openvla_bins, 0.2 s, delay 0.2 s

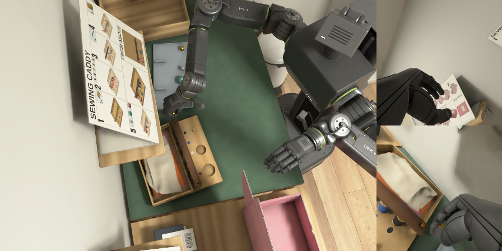R -56 -45 1458, 4 35 94, -93 37 -9, 0, tips 15 34 103, 18 36 102, 1 53 106, -9 36 47, -18 35 42. L 221 100 989, -69 62 38, 49 2 87, 26, tips 13 -20 104, 18 -59 105, 4 -59 105, -11 -60 102, -23 -61 92. Base. Camera 1458, -4 -36 -93

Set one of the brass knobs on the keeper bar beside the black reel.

128 128 128 128 128 128 0 127 128 128 128 128 128 128 130 129 128 128 128 128 128 128 128 128 128 128 128 128 82 128 128 128 128 128 128 128 128 128 128 128 128 128 128 128 128 128 128
